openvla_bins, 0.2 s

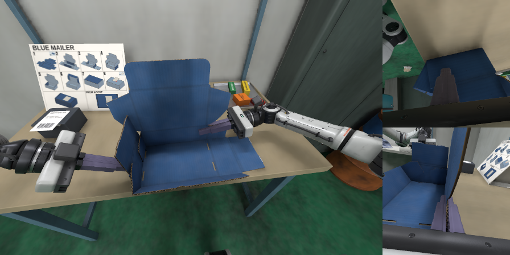R 39 11 510, -97 24 4, -14 -67 73, 3. L -184 113 395, 73 29 61, -21 -77 61, 0. Base. Head -7 44. Camera 416, 0 -72 -69

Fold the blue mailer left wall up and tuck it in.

128 128 128 128 128 128 0 130 139 121 133 136 138 80 128 128 128 128 128
